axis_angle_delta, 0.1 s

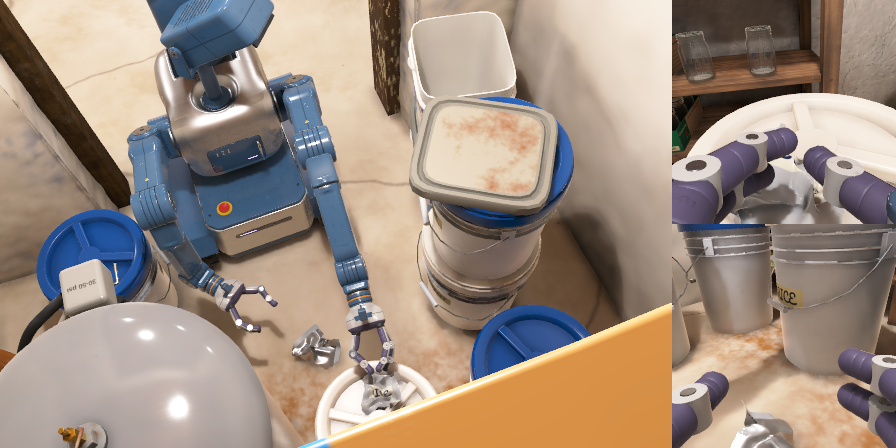R 587 -78 247, 75 63 -20, 65 -76 0, 66, tips 0 -42 146, 12 40 146, -12 40 146. L 896 154 459, 97 -9 -22, -12 -99 -12, 10, tips 0 20 145, 12 0 146, -12 -13 147. Camera 1345 49 2024, -47 8 -88, 33 94 -9

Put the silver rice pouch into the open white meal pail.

right position: 0.0 0.0 0.0; gripper: 6.5; thumb: 0.0 0.0 0.0; index: 0.0 0.0 0.0; middle: 0.0 0.0 0.0
left position: 0.0 0.0 0.0; gripper: 0.5; thumb: 0.0 -0.5 0.0; index: 0.0 -0.4 0.0; middle: 0.0 0.5 0.0
